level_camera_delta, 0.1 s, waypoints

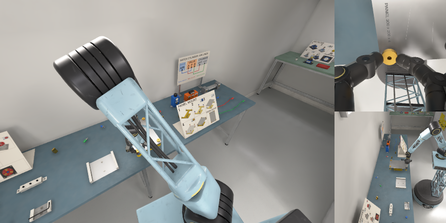R -203 805 491, 0 100 0, 91 0 42, 20, tips 0 -24 175, 30 94 176, 0 19 177, -30 108 171. Base. Camera 928, 0 67 74, 100 0 0

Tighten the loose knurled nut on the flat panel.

R500501500500575499486t500510497i500500500m500486495r500500500 B500500499
